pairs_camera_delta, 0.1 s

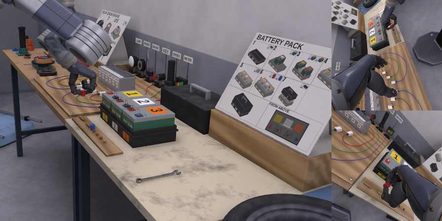R -292 -53 1403, -6 94 33, 84 -14 53, 3, tips 18 33 107, 19 58 108, 7 44 68, -10 40 61, -21 40 55. L -409 -288 1642, -24 84 48, -68 -50 54, 85, tips 15 3 124, 21 -97 125, 4 -97 125, -12 -98 122, -27 -94 107. Base. Camera 534, 6 -94 -32

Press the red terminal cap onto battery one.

R: position x=+31 y=-24 z=+23 rotation rx=+0.0 ry=-1.9 rz=-0.6 grip=-3 thumb thumb_x=+2 thumb_y=+17 thumb_z=-10 index index_x=+3 index_y=-18 index_z=-12 middle middle_x=+0 middle_y=+0 middle_z=-3 ring ring_x=+0 ring_y=+1 ring_z=-3 little little_x=+0 little_y=+0 little_z=-1 | L: position x=+0 y=+0 z=+0 grip=+1 thumb thumb_x=+0 thumb_y=+0 thumb_z=-1 index index_x=+0 index_y=+0 index_z=+0 middle middle_x=+0 middle_y=+0 middle_z=+0 ring ring_x=+0 ring_y=+0 ring_z=+0 little little_x=-1 little_y=-3 little_z=-1 | base forward=+0 left=+0 turn_left=+0.0
